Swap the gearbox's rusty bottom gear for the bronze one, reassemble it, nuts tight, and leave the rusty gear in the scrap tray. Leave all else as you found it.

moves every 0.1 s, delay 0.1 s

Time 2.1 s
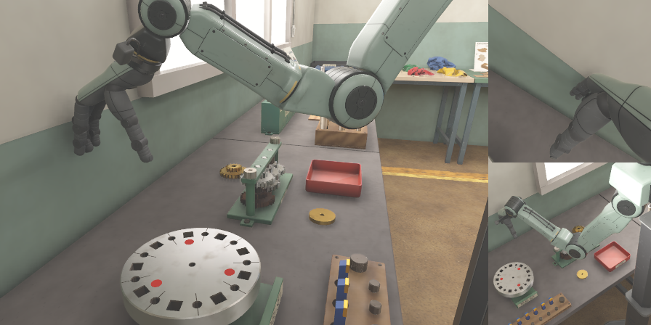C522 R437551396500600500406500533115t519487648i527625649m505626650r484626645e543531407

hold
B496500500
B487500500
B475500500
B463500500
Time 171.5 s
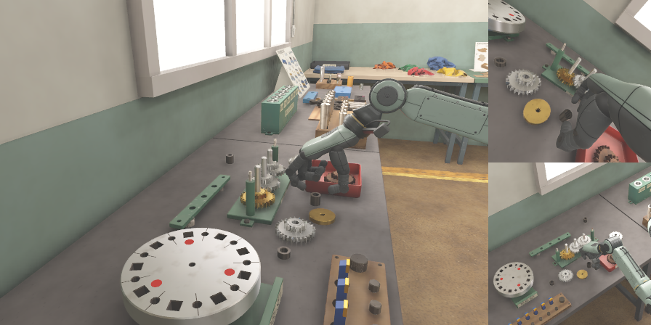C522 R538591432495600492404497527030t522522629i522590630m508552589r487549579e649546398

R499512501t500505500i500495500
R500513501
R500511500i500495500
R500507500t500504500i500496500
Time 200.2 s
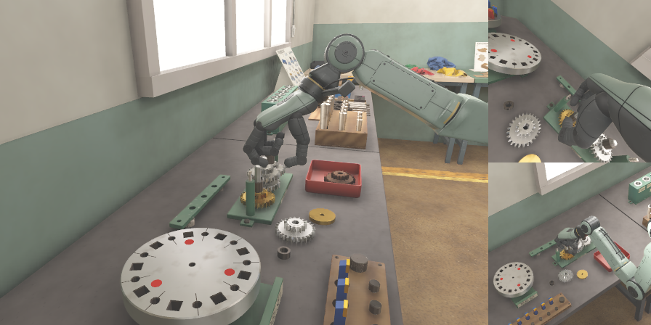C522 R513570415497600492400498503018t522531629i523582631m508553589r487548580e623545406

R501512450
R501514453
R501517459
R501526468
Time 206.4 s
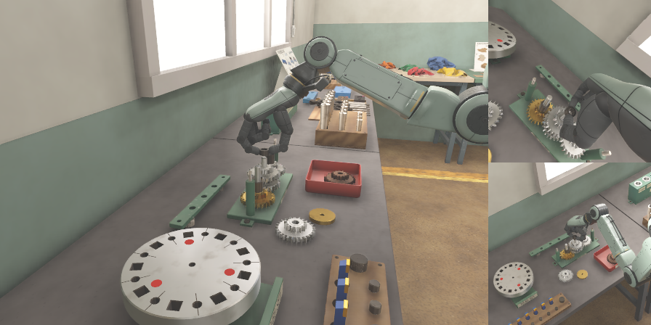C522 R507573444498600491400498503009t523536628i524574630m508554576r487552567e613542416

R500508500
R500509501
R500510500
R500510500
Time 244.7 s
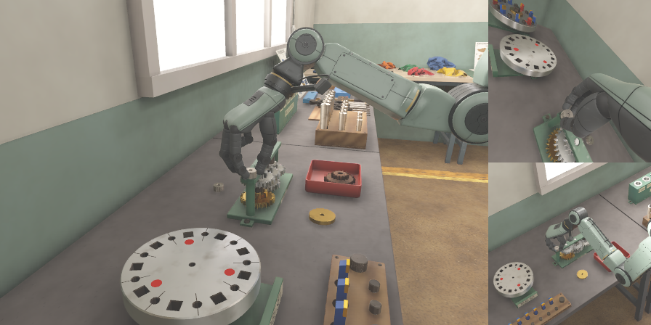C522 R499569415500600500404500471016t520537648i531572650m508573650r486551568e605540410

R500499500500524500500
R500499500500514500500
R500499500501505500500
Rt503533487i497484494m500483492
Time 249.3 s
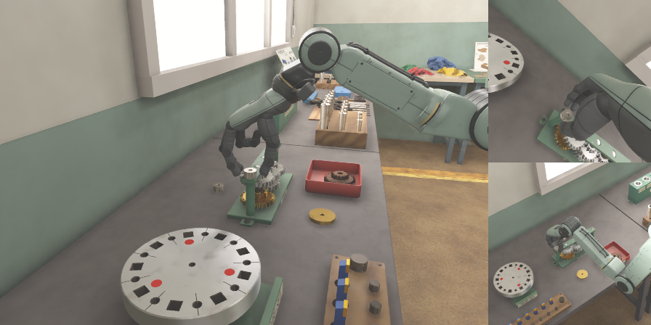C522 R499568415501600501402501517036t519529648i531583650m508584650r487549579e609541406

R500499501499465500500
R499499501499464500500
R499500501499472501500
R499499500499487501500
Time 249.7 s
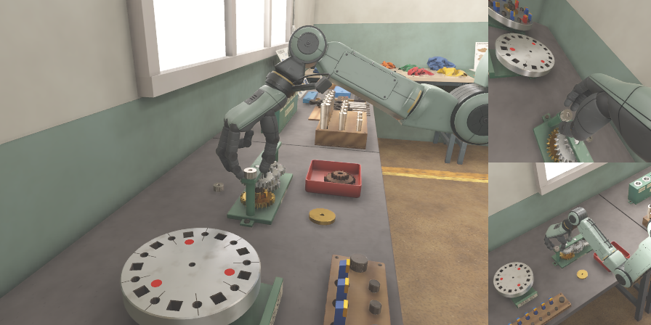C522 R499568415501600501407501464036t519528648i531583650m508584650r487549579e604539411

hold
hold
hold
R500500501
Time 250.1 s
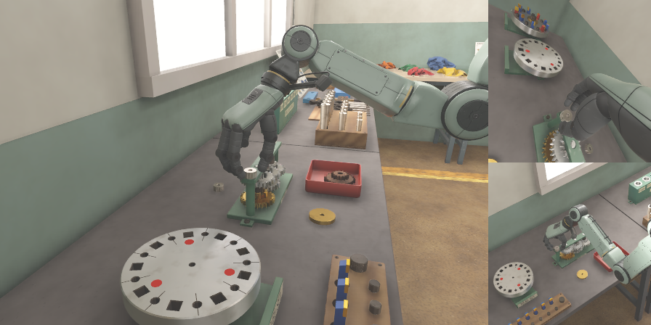C522 R499568415500600500412500453036t519528648i531583650m508584650r487549579e602538413

hold
hold
hold
R500502499t500503501i500496500m500496500
R500503499t500504501i500494500m500494500
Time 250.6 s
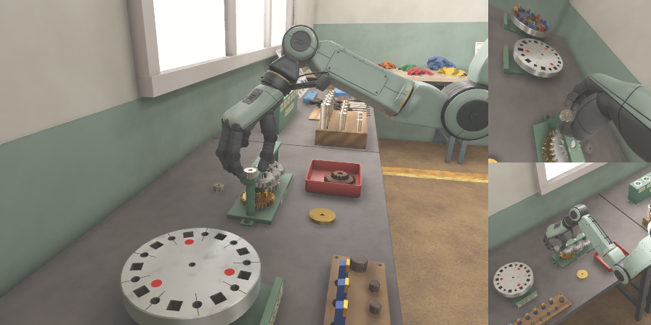C522 R499568415500600500411500454036t519528648i531583650m508584650r487549579e602539413

Rt500505500m500494500
Rt500506500i500494500m500494500
Rt500506500i500494500m500494500
Rt500500499i500494500m500494500
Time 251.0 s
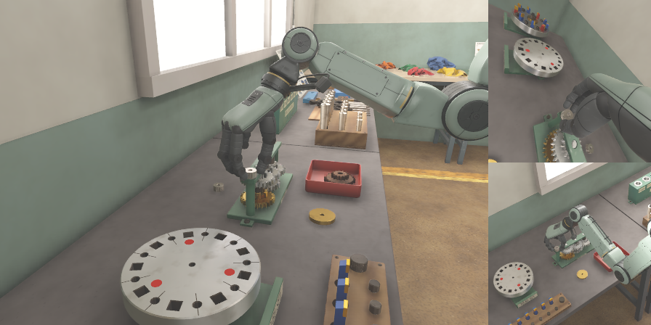C522 R499569415500600500411500454025t520533649i531577650m508577650r487549579e602539413

Rt500499499i500494499m500499499
Rt500510498i499496499m500495498
Rt502525493i498491497m499489495r500500497
Rt504537487i497486494m499484493
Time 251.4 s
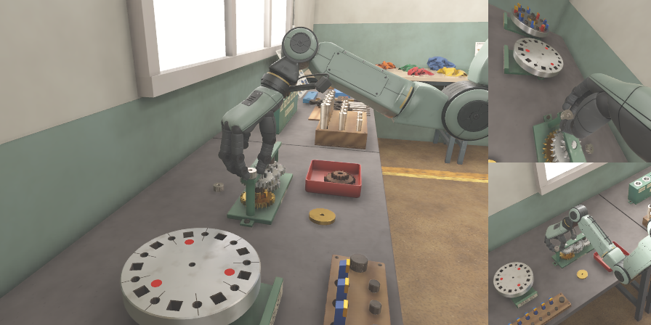C522 R499569415500600500411500454021t520534649i531572650m508574650r487549579e602539413

Rt503529490i498488495m499487494r500500496
Rm500486494r500500497
Rt502527491r500500497
Rt502529490i498487496m499485494r500500497
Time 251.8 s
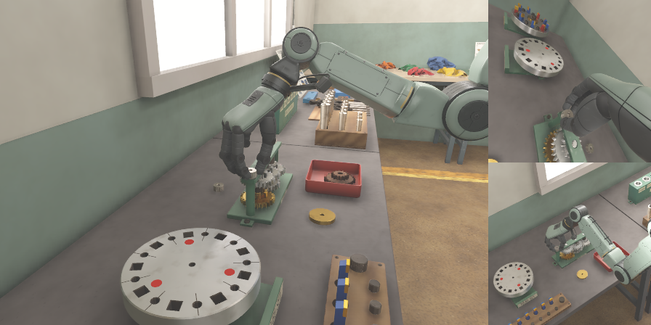C522 R499569415500600500411500454017t520537649i531572650m508574650r487549575e603539413

Rt502528490i498488496m499486494r500501497
Rr500501497
R499500500500505500500r500501497
R500500500500515499500r500501497
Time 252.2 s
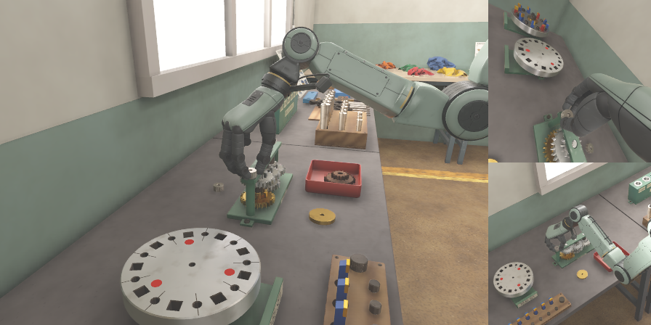C522 R499569415500600500411500454017t520537649i531571650m508574650r487550571e603539412

R500500500500522500500t502531488i498487495m499485493r500501497
R500500500500525500500t504530489r500501498
R499499501500525500500t506531489m499484493
R499499501500525500500t510534487i497487495m499481491
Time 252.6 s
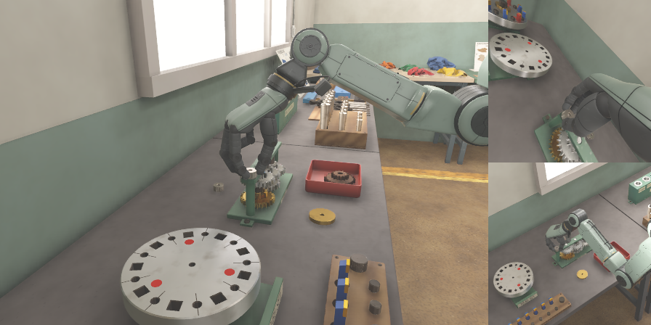C522 R499569415500600500402500481016t515538648i532570649m508575650r487551568e607541409

R499499502501525500500t512537485i496486494m499479490
R500499502501525500500t515537485
R500499502501522500500t517537485
R500500501500500500500t520537485i497488495m498477489
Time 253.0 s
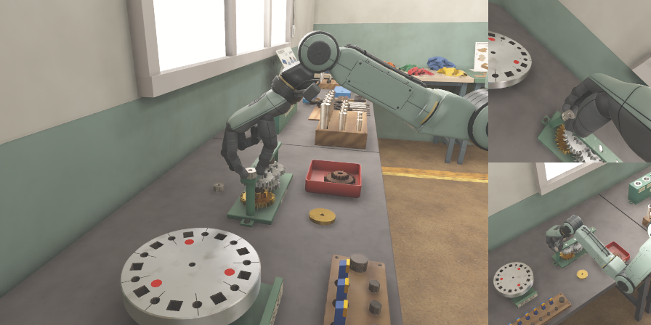C522 R499569414500600500402500518015t509538647i531568648m509576650r487551568e610542406

hold
Rt523538484
hold
Rt523538484
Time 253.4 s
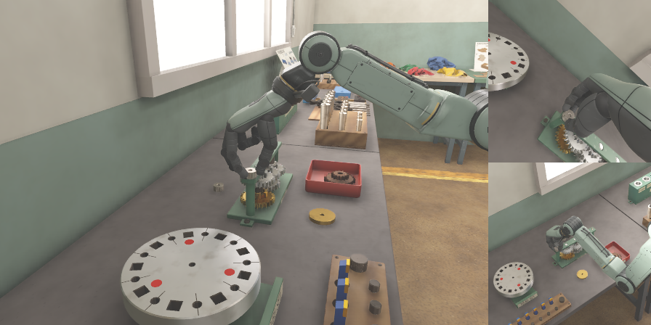C522 R499569414500600499401500517015t509538648i530567648m510576650r487551568e610542406

Rt520537485
R500499501t512518496i499494498m498489496
R500498501t499500500i500499500m500499500
Rt500499500i500501500m500501500
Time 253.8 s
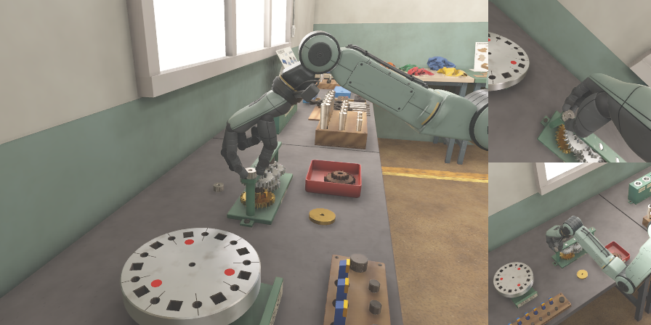C522 R499569414500600500401500517015t509538648i531568649m510576650r487551568e610542406

R501498501
Rt502500500i499501500
Rt501499500i499502500m500501500
R500497501t502495500i500506500m500504499r500499501
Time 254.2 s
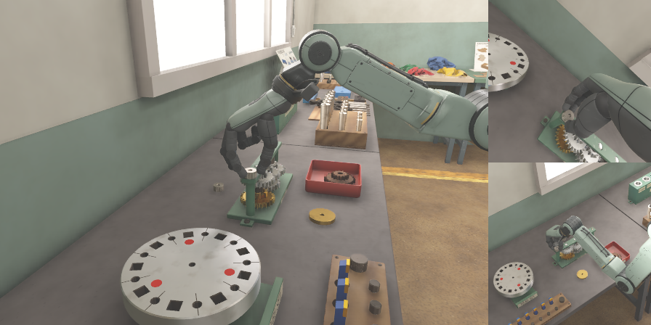C522 R499568414500600499402500518020t508536648i531570649m510578651r487551568e610542406

R500493501t507492500i500512500m499508499r500498506
R500484502t508493501i500515500m498507499r500497508
R499474503500501500500t507497501i500508501m498502500r500498508
R493475512500502500500r500500506
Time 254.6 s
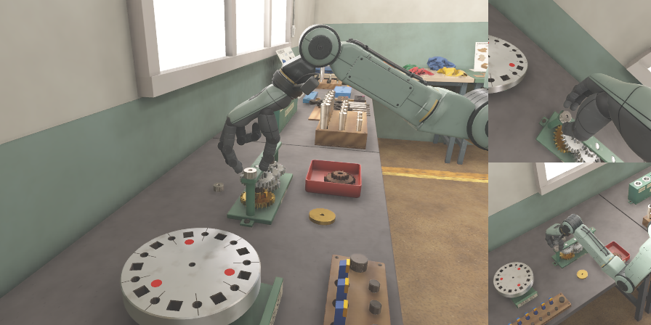C522 R499565415500600500402500518036t515529648i531581649m510585650r487549573e608541406

R486487525500503499500t502501500r500500504
R482503533500503499500t502501500i500499500m500499500
R480516536500503500500
R480522537500503500500t501500500
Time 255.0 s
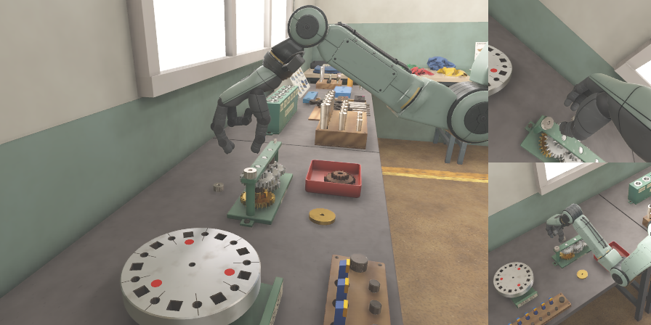C522 R494559424501600500402501522037t518529649i531584650m508584650r487548579e601538409

R480524538501504500500
R480525537501504501500
R480525536501503501500
R483528531500503501500
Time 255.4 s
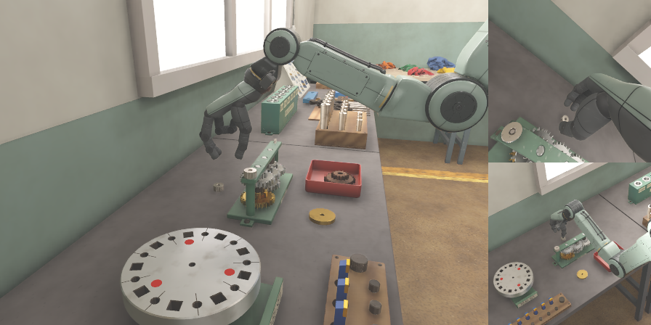C522 R485569441501600500404501527036t519529649i531584650m508584650r487548579e594535415

R487533523500503501500
R493532514501502501500
R497526506
R499517501
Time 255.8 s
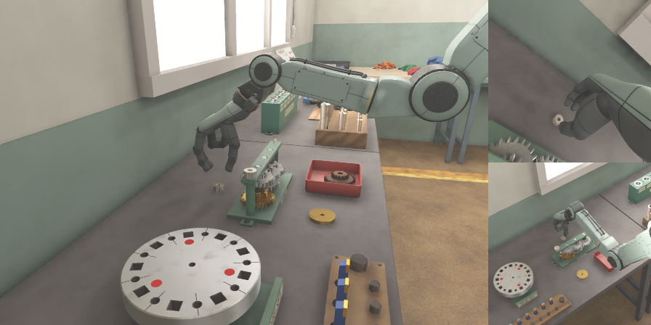C522 R479582452501600499405502530036t519529649i531584650m508584650r487548579e590531420

hold
hold
hold
hold
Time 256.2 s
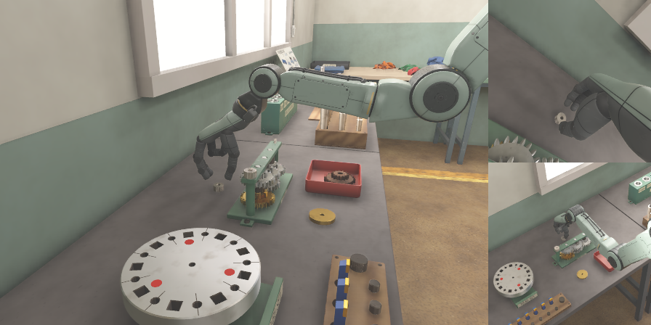C522 R479587452501600500405501531036t519529649i531584650m508584650r487548579e590532420

hold
hold
R500501500
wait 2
R500501500
R500506499
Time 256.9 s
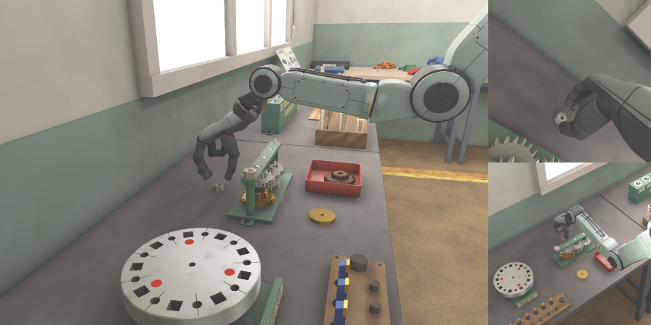C522 R479587452500600500405500531036t519529649i531584650m508584650r487548579e590532420

R501513499
R501516499
R500514499500500501500
R500508500
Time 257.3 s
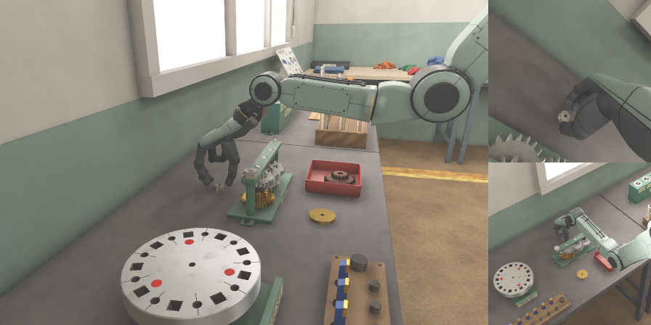C522 R479592452501600500405501531036t519529649i531584650m508584650r487548579e590532419

hold
hold
hold
hold
R500501500t500504500i500496500m500496500
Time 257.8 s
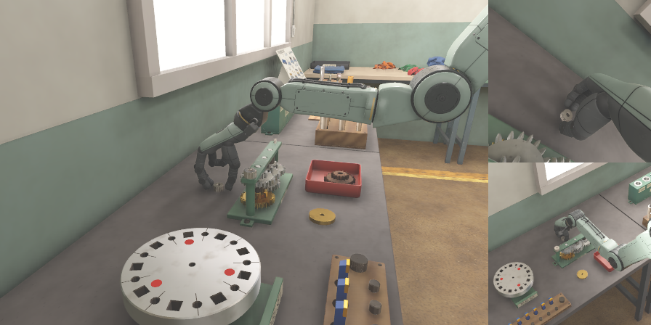C522 R479594452500600500405500531036t519529649i531584650m508584650r487548579e591532419

R500502501t500505500i500495500m500495500
Rt500505500i500495500m500495500
Rt500504500i500495500m500495500
Rt500504500i500495500m500495500
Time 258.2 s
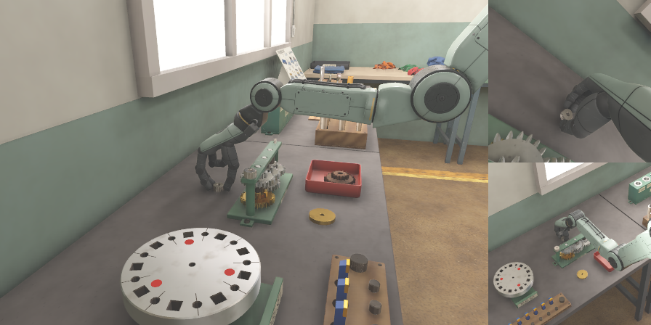C522 R479594452500600500405500531026t519533649i531578650m508579650r487548579e591532419

Rt500504500i500495500m500495500
Rt500499500i500497500m500494500
Rt500503499m500499499
Rt501508498i499497499m500498498r500500499
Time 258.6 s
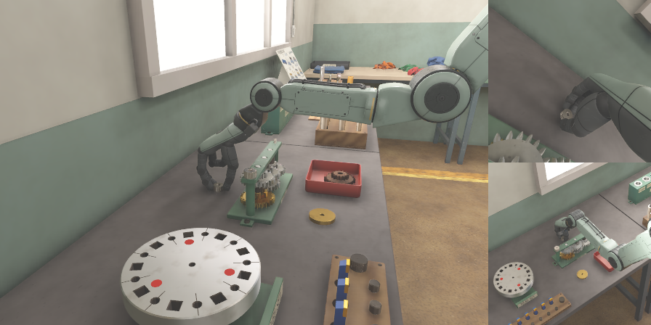C522 R479594452500600500405500531021t519534649i531574650m508574651r487548579e591532419

Rt501514496i499496498m499497497r500500496
Rt501514496i499495498m499495498
Rt501513497i499494498m500494498r500500496
R500499500i499493498m500494498r500500497
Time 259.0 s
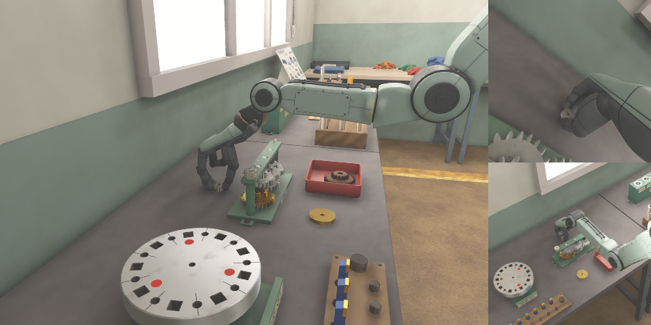C522 R479594452500600500405500531019t519537648i531575650m508574649r487548576e591532419

R500495500r500500497
R500490500r500501497
R501480500
R503470501500499500500r500501497
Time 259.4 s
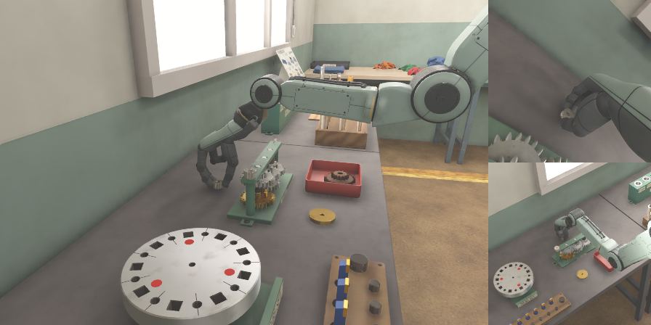C522 R479591452500600500405500531019t519537648i531575650m508574650r487549572e591532419

R508465504500497499500
R515465508500496499500r500501497
R522469512500495500500
R528474515500494500500
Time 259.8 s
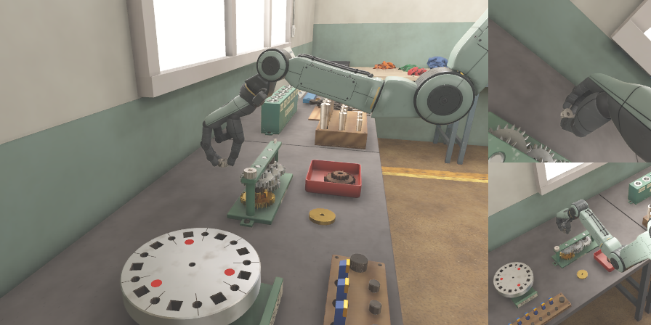C522 R484576454500600501404499526019t519537648i531575650m508574650r487550569e593533420

R534478517499494499500r500502499
R538480519499493499500
R540481521500493499500
R539481521500493499500
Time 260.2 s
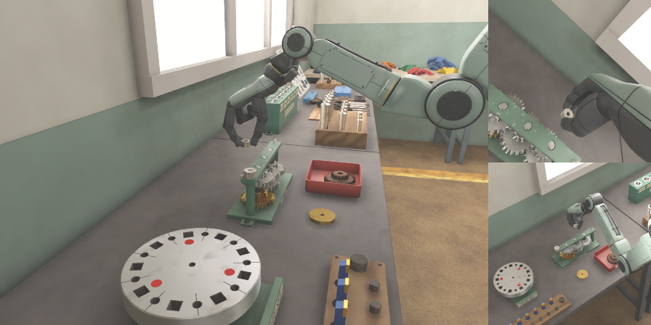C522 R499566462499600500401499517019t519537648i531575650m508574650r487552567e601536423

R538484520499493499500
R535488519499494499500
R523500512500495499500
R511511505500497499500
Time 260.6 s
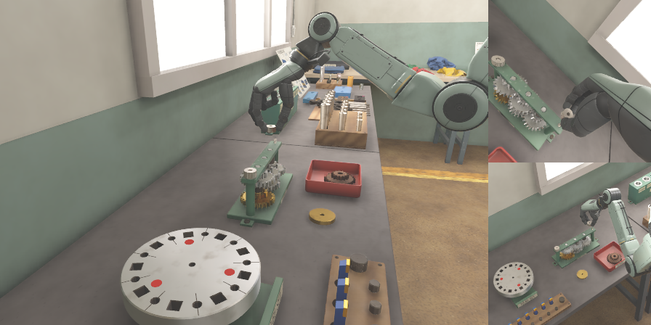C522 R515560470499600500400499507019t519537648i531574650m508574650r487552567e608538426

R503511502
hold
hold
hold
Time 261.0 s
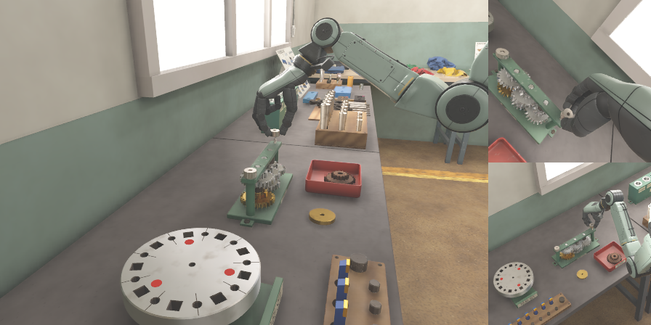C522 R516564471500600500400500506019t519537648i531574650m508574650r487552567e610539426

hold
R501504500
R502507500
R501509500
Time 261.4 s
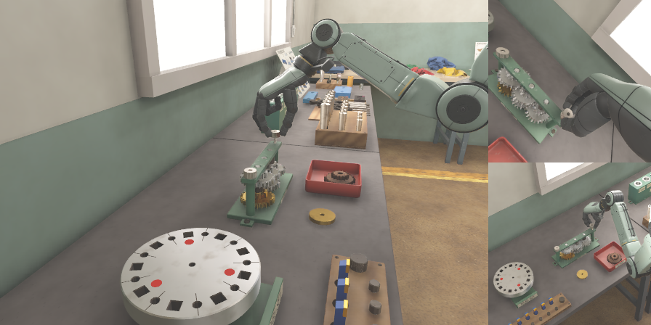C522 R517565471500600500400500506019t519537648i531574650m508574650r487552567e610539426

R500509500500502500500
R500505500500514500500
R500501500500528500500
R501500499500534500500
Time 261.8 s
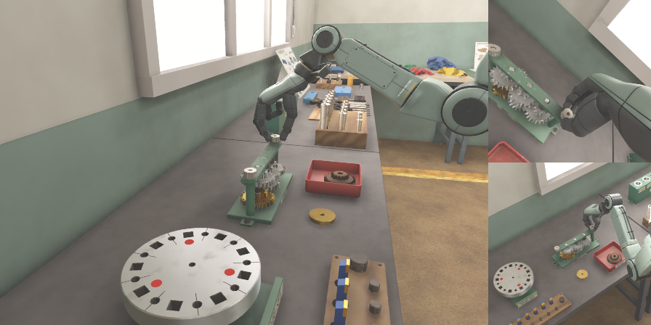C522 R517568471500600500402500521019t519537648i531574650m508574650r487552567e612540424

R501500499501534500500
R500500500501533500500
R501500500500533500500
R501500500500528500500
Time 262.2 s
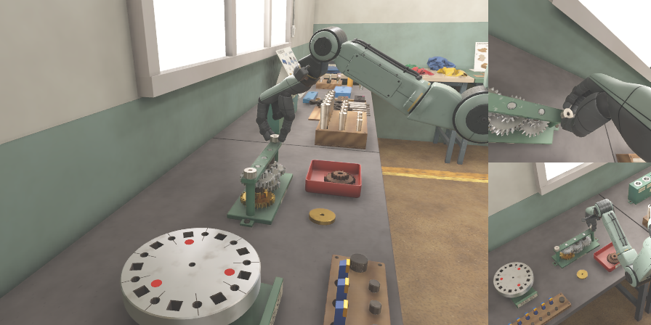C522 R517568471500600500425500566019t519537648i531575650m508575650r487552567e613542417

R500500500501515500500
hold
hold
hold
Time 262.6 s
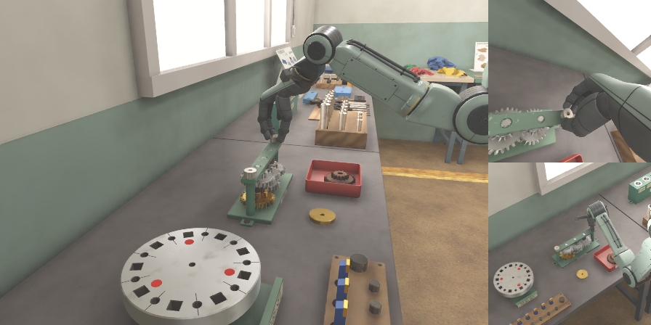C522 R517568471499600500440499580019t519537648i531575650m508574650r487552567e612541416

hold
Rt501507498i499496499m500496499
R500499500t500501500i500499500m500499500
Rt500499500i500501500m500501500
hold
R500500500t500499500i500501500m500501500
R497500500i500501500m500501500
R487500501499495500500t500496500i500504500m500504500
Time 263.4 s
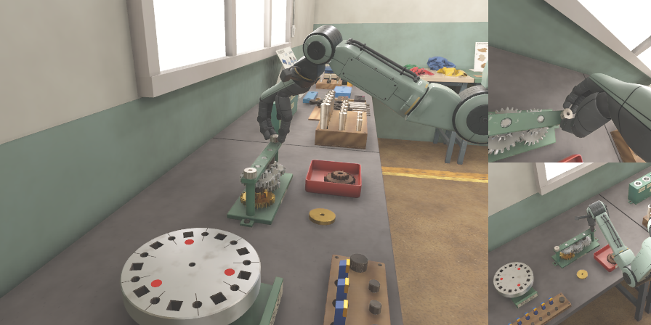C522 R517568471500600500440499580023t519535649i531576650m508576650r487552567e612541416

R476500503499490500500t501493500i500507500m500507500r500498505
R475500509500488500500t502495499r500498506
R481500515501488500500m500504500r500499506
R493500519500488500500r500499506
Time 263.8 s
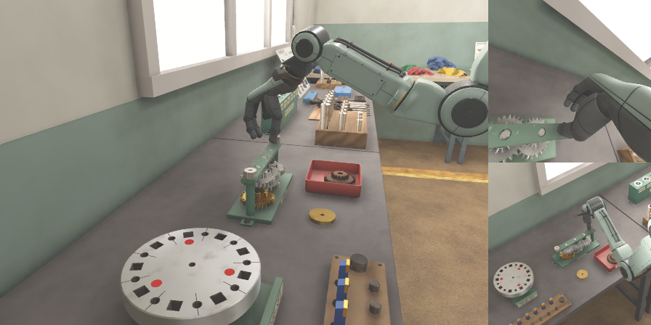C522 R508568473500600500429501570040t522524649i531583650m508583650r487550572e606539419

R504499520500488501500t497504499r500499506
R515500514501487501500t492503500r500498505
R522500504500487500500t490498500r500499503
R522502491500487500500t492493501
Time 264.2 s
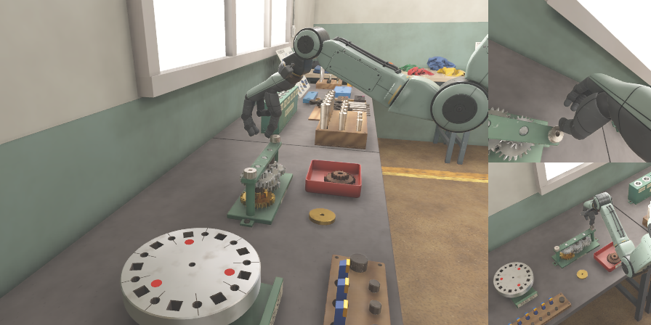C522 R509567479500600500417500556029t522536647i531583650m508584650r487548579e606538423

R515502481500487500500t496490502
R504501476500488500500t500492502
R493501476500488500500t502494502
R484501483499487499500t504498501
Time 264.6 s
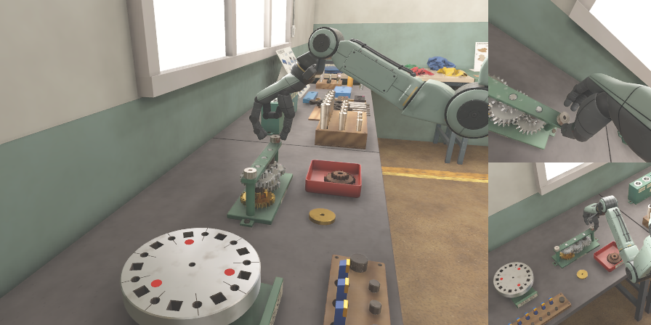C522 R514568472500600501408499539039t514525649i531583650m508584650r487548580e612541421

R479500493499487500500t505501500
R480500504500488500500t505504500
R484500513500489500500t502508499
R495500519500488501500t498508499
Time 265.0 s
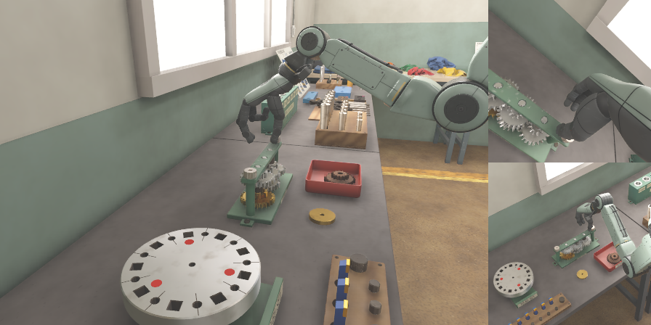C522 R506568469501600500402501521043t524522650i531583650m508584650r487548580e606538424

R506500521500488501500t494507499
R517500515500488500500t491501499
R523501504500487500500t492495500
R522502491500487500500t496491501
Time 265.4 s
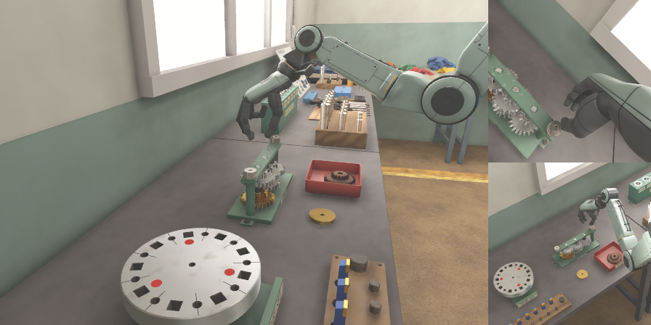C522 R508568475500600500400500503027t518538647i531583650m508584650r487548580e604536429

R516501482500488500500t500489502
R505502477499488499500t504491502
R495502476499488499500t507496502
R485502482499488499500t507501501
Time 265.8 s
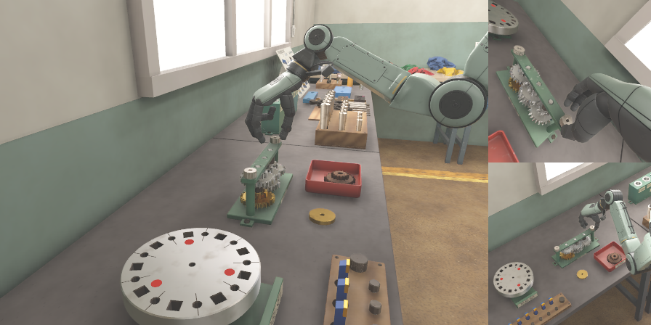C522 R513568468500600500401500484043t514522649i531583650m508584650r487548580e607537428

R480502491500488500500t506506500
R482500504500488500500t503508499
R487500514500488500500t499509499
R497500520500488501500t494506499
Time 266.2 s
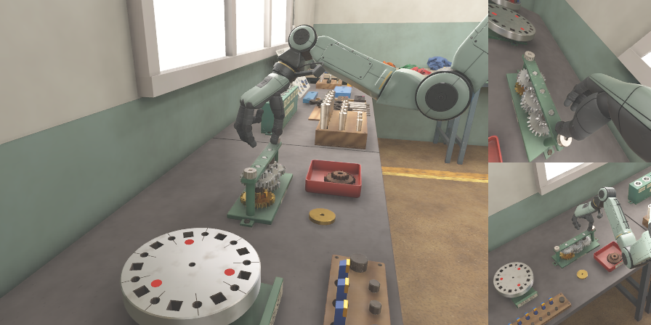C522 R506568465501600500406501466037t528527649i531583650m508584650r487548580e601534431

R508500520500488501500t492501500
R518501514500488500500t492495501
R524501504500488499500t495490502
R523501492499488499500t499488502
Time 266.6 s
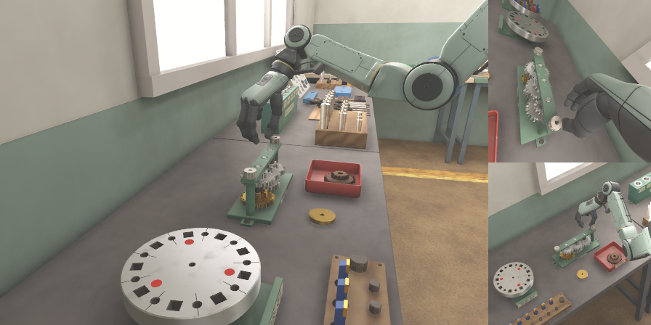C522 R509568472500600500414500449027t515537647i531583650m508584650r487548580e597530437

R518501482499488499500t505490502
R508502477500488499500t508496501
R496502477500488500500t508501500
R486501483499488500500t506505499
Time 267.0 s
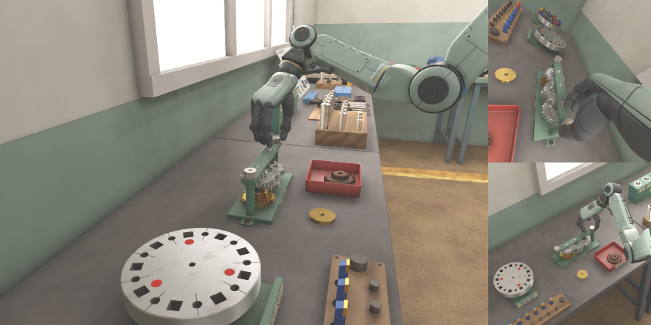C522 R515568464500600500425500434045t518520650i531583650m508584650r487548580e599532436

R481500492499488499500t503509499
R481500504500491500500t498513499
R485500515t493512499
R494499522500498501500t487510499
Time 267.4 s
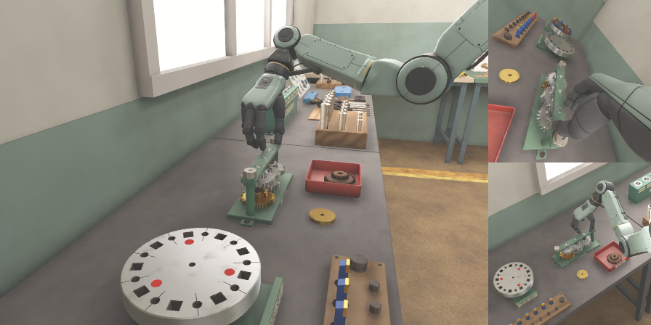C522 R509568462501600500435500424040t536524649i531583650m508584650r487548580e593527438

R502499525t482507499
R509499521501499501500t478499500
R514498514t475490502
R515498505t473482504
